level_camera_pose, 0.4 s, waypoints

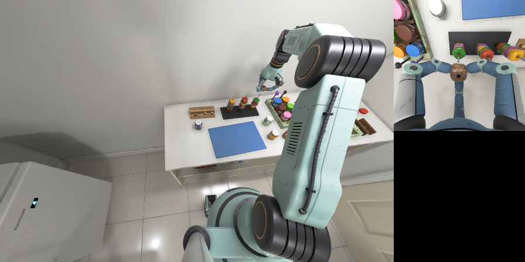R 373 535 576, 0 100 0, -92 0 38, 29, tips 0 -24 132, 20 11 132, -18 10 132. Base. Camera 731, 0 87 49, 100 0 0
R593634394500600500408500538029t500500500i500500500m500500500 B500500500

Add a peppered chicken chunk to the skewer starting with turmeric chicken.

R593641394500600500408500538014t500504498i497496498m503498499
